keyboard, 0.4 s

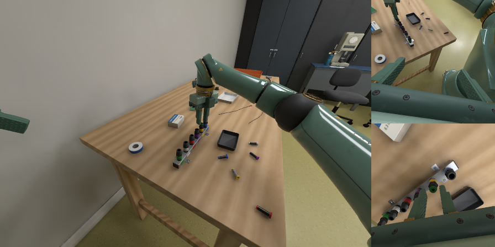R 70 300 481, -1 100 0, 82 1 57, 27. L -211 103 93, 71 64 29, 33 6 -94, 110. Camera 1185, 0 55 84, 100 0 0

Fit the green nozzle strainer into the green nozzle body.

R> f5 w1
